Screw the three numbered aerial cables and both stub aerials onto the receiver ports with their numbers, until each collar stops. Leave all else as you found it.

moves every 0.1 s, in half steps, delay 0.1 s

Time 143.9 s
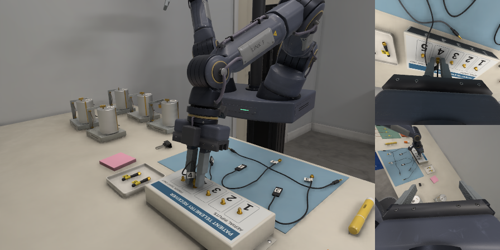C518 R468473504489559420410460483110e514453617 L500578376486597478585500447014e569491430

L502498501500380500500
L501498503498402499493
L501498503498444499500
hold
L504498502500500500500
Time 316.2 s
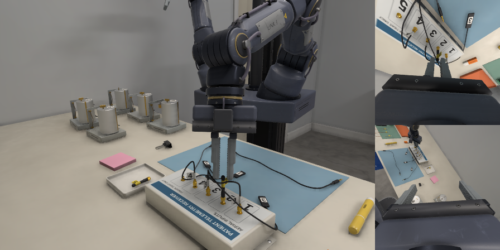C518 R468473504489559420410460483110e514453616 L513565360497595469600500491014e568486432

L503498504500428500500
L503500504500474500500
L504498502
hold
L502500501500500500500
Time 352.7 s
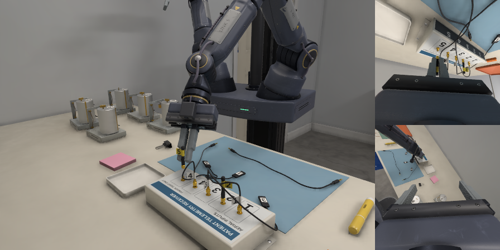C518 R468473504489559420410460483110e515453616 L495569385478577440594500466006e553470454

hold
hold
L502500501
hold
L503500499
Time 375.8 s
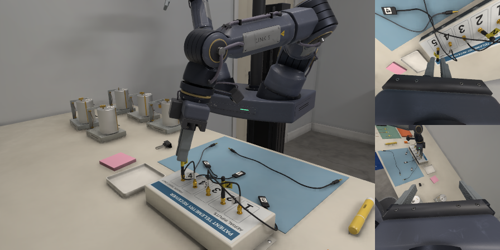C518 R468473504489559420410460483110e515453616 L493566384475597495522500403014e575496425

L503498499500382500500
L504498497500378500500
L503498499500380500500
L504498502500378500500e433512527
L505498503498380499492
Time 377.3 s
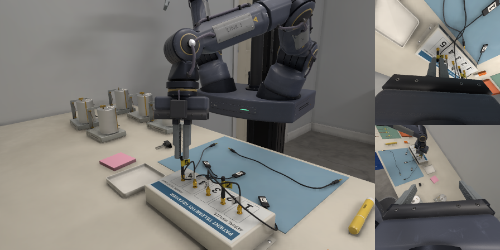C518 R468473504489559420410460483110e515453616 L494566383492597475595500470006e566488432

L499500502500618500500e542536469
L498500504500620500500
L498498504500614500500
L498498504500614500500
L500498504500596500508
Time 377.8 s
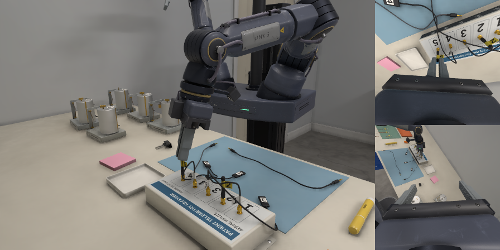C518 R468473503489559420410460483110e515453616 L494566384475597496517500401006e575497425

L500498504499554502500
L501498503500520500500
L501500503500500500500
L500500500500472500500e510496498
L501498498498430499500
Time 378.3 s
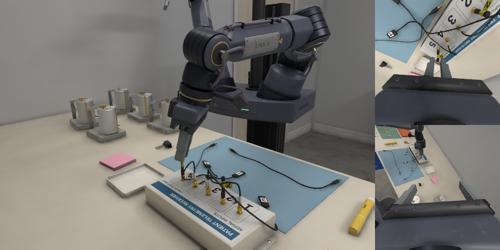C518 R468473504489559420410460483110e515453616 L493566384475596508471501404014e572502425

L503496499498398499500
L502496501500384500500e506450514
L503498499500382500500
L503500499500380500500
L502498501499380502500
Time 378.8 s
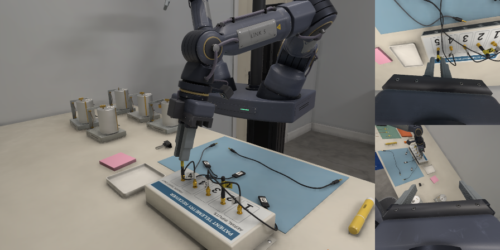C518 R468473504489559420410460483110e515453616 L494566383480597484563500422014e572490429

L502496501499378502500e444488528
L504498500500376500500
L506500501500376500500
L504498502500392500492
L501498503500438500500
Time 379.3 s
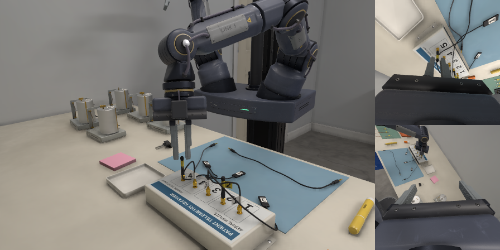C518 R468473504489559420410460483110e515453616 L494566383503597474599500512014e559490435

hold
hold
L504498502
hold
hold
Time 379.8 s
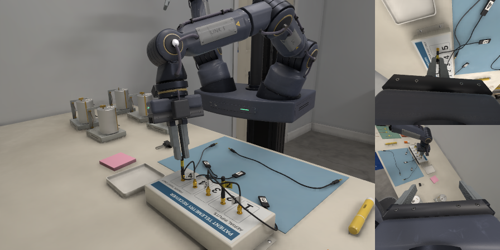C518 R468473504489559420410460483110e515453616 L494566383510597476592500538007e554492437

L502498501500500500497
hold
hold
L500498500500548500500e530488488
L500498500500598500500
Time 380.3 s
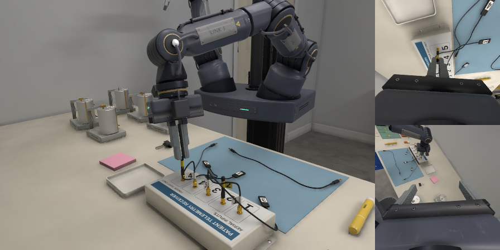C518 R468473504489559420410460483110e515453616 L494566383509597476594500535006e554492437

L500500500499618502500
L499500502500622500500
L499500502500622500500e561514467
L499500502500618500500
L499498502500620500500
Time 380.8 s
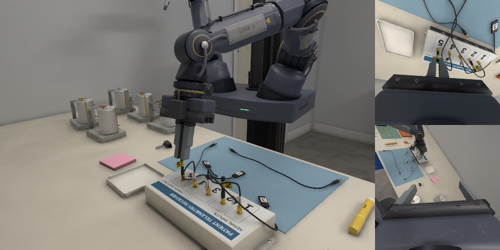C518 R468473504489559420410460483110e515453616 L494566383482597481575500433006e570489430

L498498504500618500500
L498498504500616500500e500556482
L500498504498612499508
L500498504497582501500
L501498503499542502500
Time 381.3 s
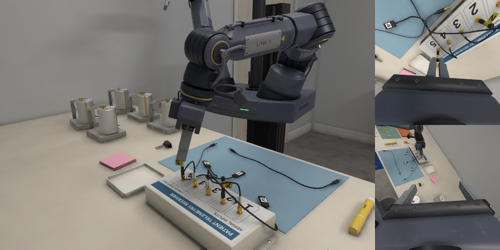C518 R468473503489559420410460483110e515453616 L494566384475597506480500402006e574501424

L501498503500510500500
L499498502498492499500
L500500500498454499500
L503500499500414500500
L503498499500392500500e518458509
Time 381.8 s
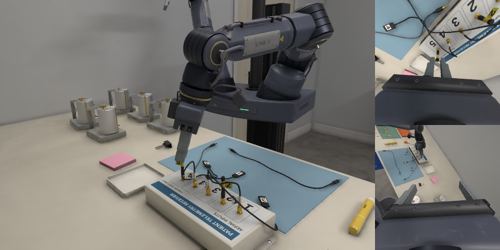C518 R468473504489559420410460483110e515453616 L493566384474597502492500400014e573501425

L502496501500384500500
L502498501500384500500
L503498499500382500500
L504498500500380500500
L504496500499378502500e442494527
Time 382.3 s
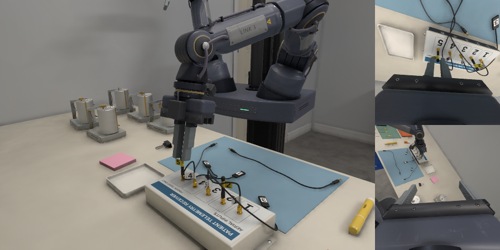C518 R468473504489559420410460483110e515453616 L494566383486597478584500446014e571489430

L504498502500378500500
L504500500500380500492
L501498503498406499500
L504498502498450499500
L504498502
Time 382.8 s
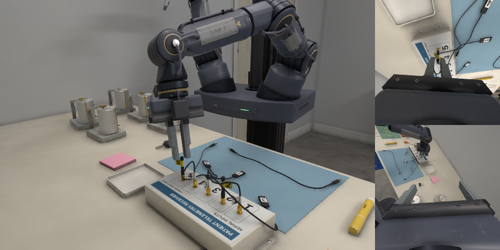C518 R468473504489559420410460483110e515453616 L494566383511596476592500539014e554492437

L502498501499504502500
L502500501500538500500
L500500500502582501500e551478478
L500500500502612501500
L500500500500622500500
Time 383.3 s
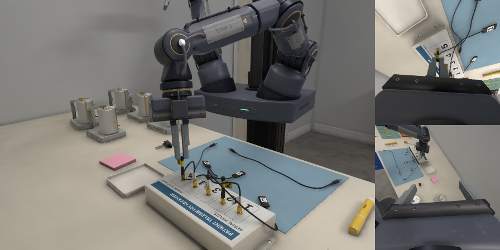C518 R468473504489559420410460483110e515453616 L494566383501597474600500503006e558490435

L499500502500622500500
L499500502500622500500e556524467
L499500502500620500500
L498500504500616500500
L498498504500616500500
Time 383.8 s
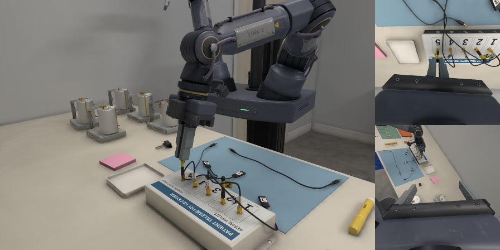C518 R468473504489559420410460483110e515453616 L494566383477597488547500412006e574492427

L498498504500616500500
L500498504500596500507e477550493
L500498504500556500500
L501498503500520500500
L499498502500500500500
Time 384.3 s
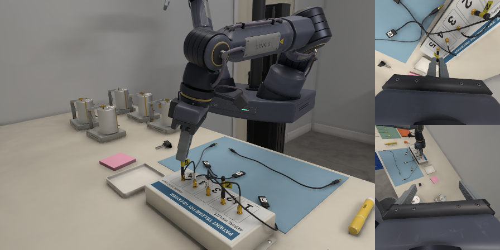C518 R468473503489559420410460483110e515453616 L494566384475597508472500404006e572503424

L499498502500472500500
L500500500500430500500
L503498499500398500500
L504498500500386500500e506452514
L502498501500384500500
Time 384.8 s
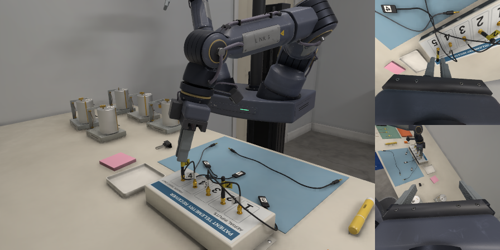C518 R468473504489559420410460483110e515453616 L493566383475597494526500403013e575497425

L503498499500382500500
L503496499500380500500e453472528
L504498500500378500500
L504500502500380500500
L504498502498378499500
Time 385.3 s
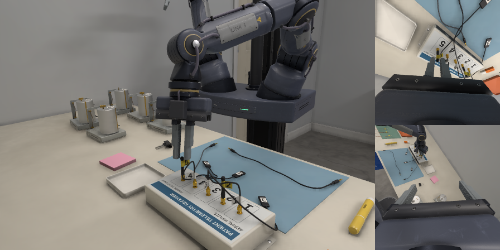C518 R468473504489559420410460483110e515452616 L494566383494597475597500478013e566488432

L504496502498392499493e438532523
L502498501499438502500
L504500502499478502500
L504498502
hold
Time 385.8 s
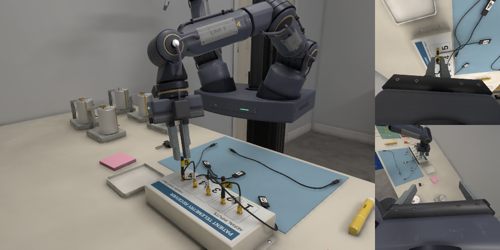C518 R468473504489559420410460483110e515453616 L494566383510597476592500539007e554492437

hold
hold
L502498501500500500497
L502498501500500500506
hold
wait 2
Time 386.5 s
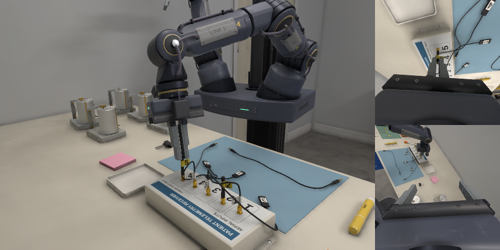C518 R468473504489559420410460483110e515453616 L494566383510597476592500539006e554492437

hold
hold
hold
L502498501500550500500
L500498500500600500500
L499498502500620500500
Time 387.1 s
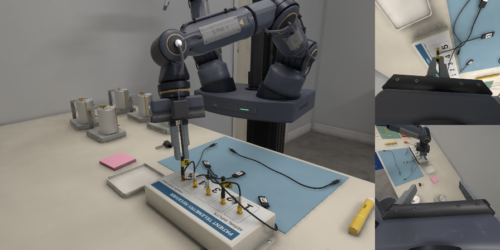C518 R468473504489559420410460483110e515453616 L494566383501596474600500504006e560489435

L499498502500620500500e564500469
L499498502500620500500
L499498502500622500500
L498498504500618500500
L500498504500616500500e519552471
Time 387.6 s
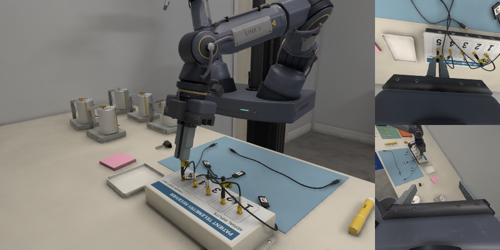C518 R468473504489559420410460483110e515453616 L494566383479597485558500418007e573490428

L500498504500616500500
L500498504500612500500
L500500504500576500500
L501500503500532500500
hold
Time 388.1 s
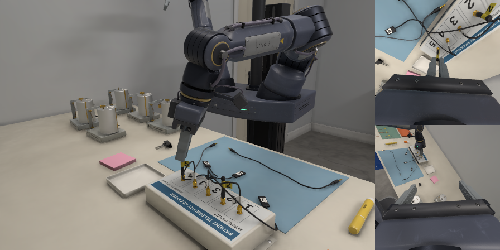C518 R468473504489559420410460483110e515453616 L493566384475596507475500403006e573502424

hold
L502500501500502500510
L502500501500502500508
hold
hold
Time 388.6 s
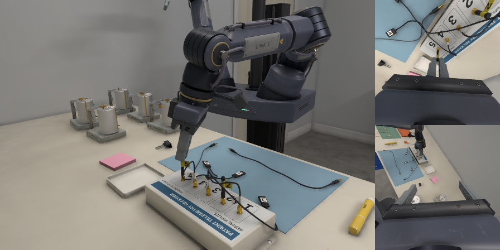C518 R468473504489559420410460483110e515453616 L493566384475596508473500404013e572503424

hold
hold
L504496502
L504488502
L504476502
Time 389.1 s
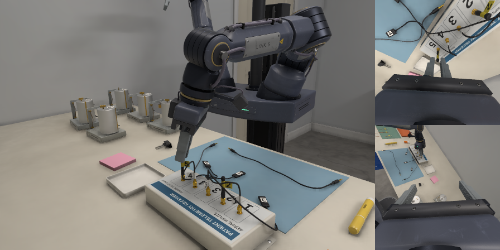C518 R468473504489559420410460483110e515453616 L494566384475596507473500404014e572503424

L506456501
L509438500
L512432499500494500500
L515434501499488502500
L521454502496476503500
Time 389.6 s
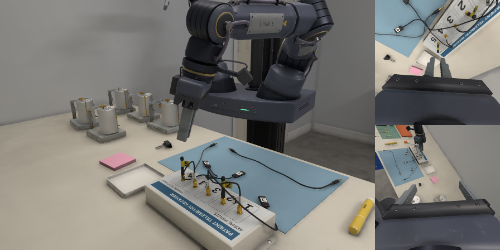C518 R468473504489559420410460483110e515453616 L495552383474596506476500403014e573497426

L527474504496460505500e556464499
L532494507497446505500
L534504508496436507500
L536510509496434509500
L536510509496434509500
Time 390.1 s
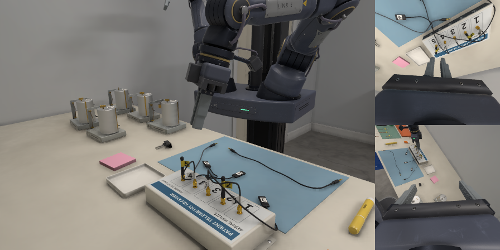C518 R468473504489559420410460483110e515453616 L503549384470595490520496402014e587485427

L538510510496432509500
L537510507496432509500
L536510509496432509500e505458527
L536510509496432509500
L534514508496432509500
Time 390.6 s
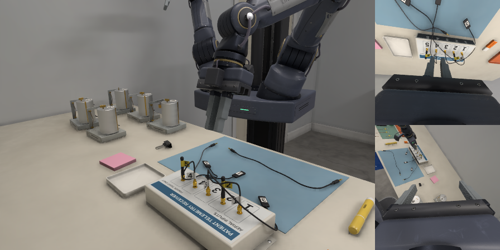C518 R468473504489559420410460483110e515453616 L512552386476592469574497433014e594472434

L530518508494434508500
L524536505492434507500
L517554502488432505500
L508570497487438503500e427528495
L502578496486444502500e420544490
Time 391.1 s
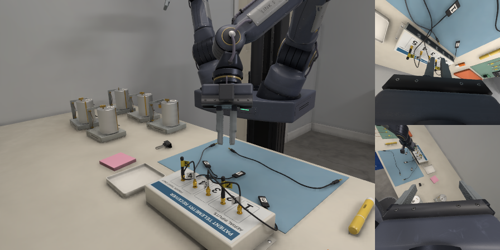C518 R468473504489559420410460483110e515453616 L518562387494588452599499487014e584467440

L497574496488458501500e430546488
L495560497491476500500
L497548496496488500500
L497542496
L497530496499500502500
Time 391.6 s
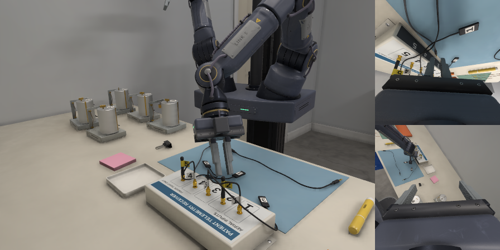C518 R468473504489559420410460483110e515453616 L517579386508584446599499514014e568477437

L498520499
L499510502
hold
hold
L499506497
L498514495
